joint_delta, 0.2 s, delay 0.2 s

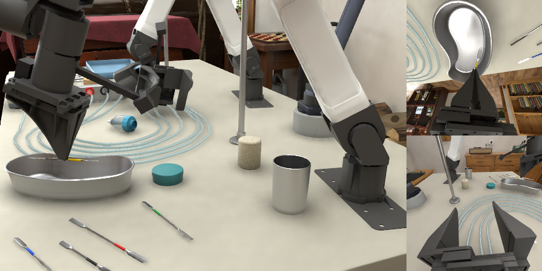R joints 6 26 126 51 10 56, 297 -100 101, -17 97 -16, 96 20 18, 75. L joints 11 29 80 51 88 -9, 498 218 68, 34 -9 -94, 33 94 3, 2. Camera 401 846 303, -17 -93 -33, -98 18 0

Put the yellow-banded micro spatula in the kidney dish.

L500503500496511523498
